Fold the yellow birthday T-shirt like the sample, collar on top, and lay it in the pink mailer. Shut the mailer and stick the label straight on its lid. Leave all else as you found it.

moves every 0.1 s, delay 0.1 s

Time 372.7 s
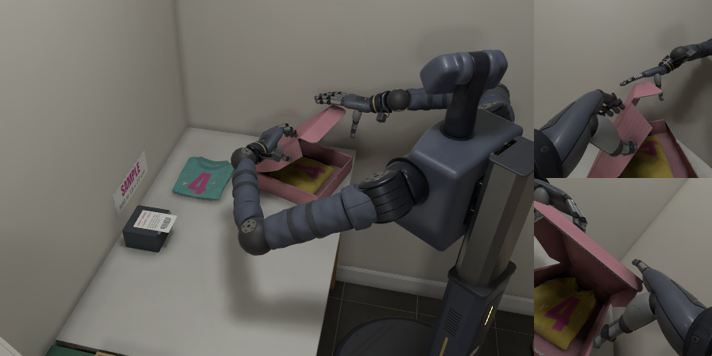C540 R565766651454587518420451533096t531478619i526644596m504653602r483645598l460623585e689734636 L522764609560569542481562424065t514493625i521413626m504413625r487413622l473411609e496750494

R516505523
R516509520500499500500
R516513515500499501500
R513519508
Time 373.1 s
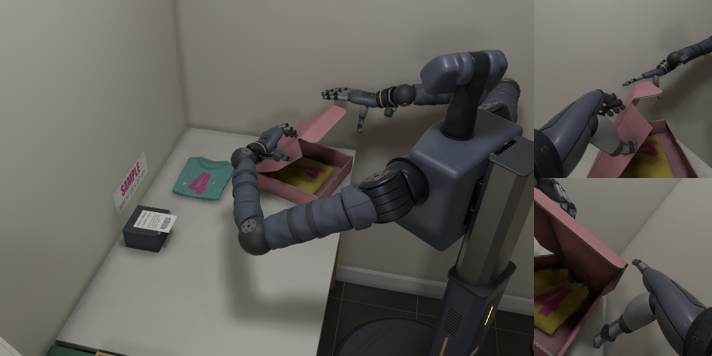C540 R572769660453587517419450531096t531478619i526644596m504653602r483645598l460623585e694730634 L522764610560569542481562424065t514493625i521413625m504413625r487413622l473411609e496750494

R509525501
R506528498501500501500
R503528496
R501525494
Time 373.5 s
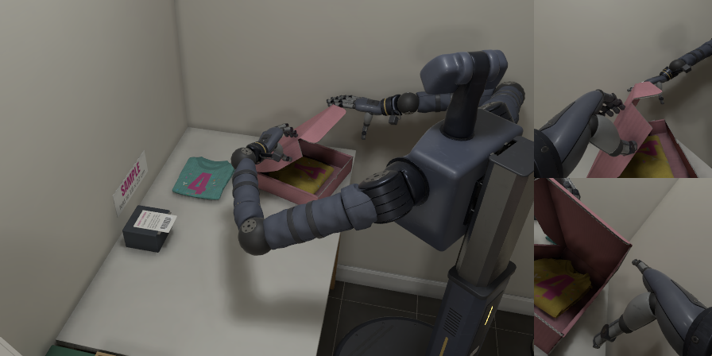C540 R576780661452586518420449531096t531478619i526644596m504653602r483645598l460623585e696736632 L522764609560569542481562424065t514493625i521413625m504413625r487413622l473411609e496750494

R500521493
R500514494
R499508496
R499504498 Li501501500
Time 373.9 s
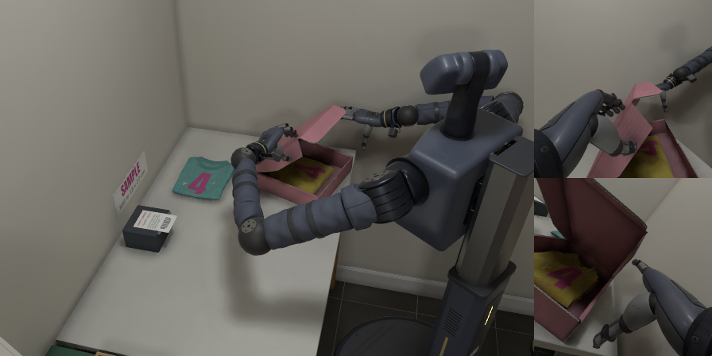C540 R576788658452586518420449531096t531478619i526644596m504653602r483645598l460623585e696741630 L522764609560569542481562424065t514493625i521413625m504413625r487413622l473411609e496750494

hold
hold
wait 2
R500499498 L501500501i500501500
R499499497 L502500503499501501500
